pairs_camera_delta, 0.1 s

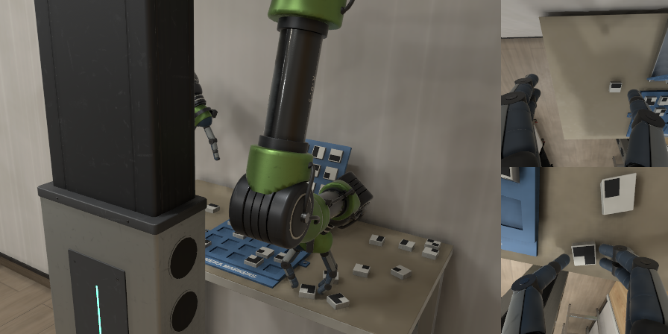R 131 263 1121, -3 95 32, 98 10 -19, 43, tips 0 -30 145, 12 29 146, -12 30 146. L -165 -51 1619, -3 95 31, 78 22 -59, 126, tips 0 75 145, 12 -74 147, -12 -74 147. Base. Camera 632, 3 -95 -32

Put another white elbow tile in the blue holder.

R: position x=-1 y=+8 z=+3 rotation rx=+0.1 ry=+0.0 rz=-0.1 grip=+1 index index_x=+0 index_y=+0 index_z=+0 middle middle_x=+0 middle_y=+0 middle_z=+0 | L: position x=+0 y=+0 z=+0 | base forward=+0 left=+0 turn_left=+0.0
